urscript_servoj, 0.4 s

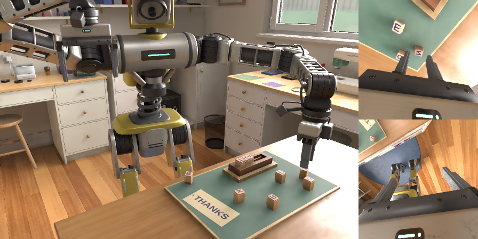R joints 132 63 -93 124 -54 107 -113, 289 -234 1162, 0 0 -100, 0 -100 0, 110. L joints 83 48 -87 80 -94 88 -115, 517 290 927, 0 0 -100, -54 84 0, 40. Torso joints 420. Base. Camera 1034 -283 1314, -87 33 -36, 36 93 -1
servoj([2.2985, 1.0945, -1.6145, 2.1654, -0.9387, 1.8650, -1.9798]) # right
rq_move(0) # right
servoj([1.4532, 0.8290, -1.5146, 1.3989, -1.6406, 1.5295, -2.0072]) # left
rq_move(163) # left
set_torso([0.420])
set_base([0.000, 0.000, 0.0000])

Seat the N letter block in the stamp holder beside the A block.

servoj([1.4447, 0.8272, -1.5195, 1.3971, -1.6510, 1.5184, -2.0222]) # left
set_base([0.000, 0.000, -0.0001])
